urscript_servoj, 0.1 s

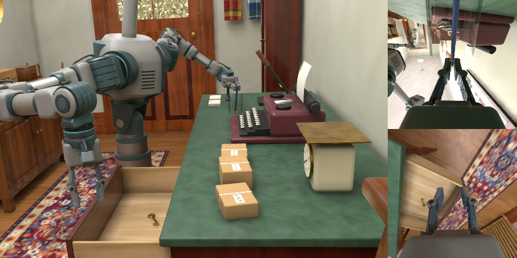R joints 112 113 -96 107 -93 97 -143, 266 -619 850, 0 0 -100, -69 -72 0, 39. L joints 75 118 -103 104 7 72 -126, 290 472 885, 54 -83 -12, 84 54 0, 6. Torso joints 228. Base. Camera 796 -1276 1229, -37 89 -28, 93 37 -5
servoj([1.9488, 1.9682, -1.6672, 1.8603, -1.6173, 1.6940, -2.4877]) # right
rq_move(150) # right
servoj([1.3148, 2.0553, -1.8022, 1.8228, 0.1273, 1.2557, -2.1976]) # left
rq_move(238) # left
set_torso([0.228])
set_base([0.000, 0.000, 0.0000])

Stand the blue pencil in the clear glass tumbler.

servoj([1.3148, 2.0535, -1.8020, 1.8209, 0.1277, 1.2563, -2.1961]) # left
rq_move(155) # left
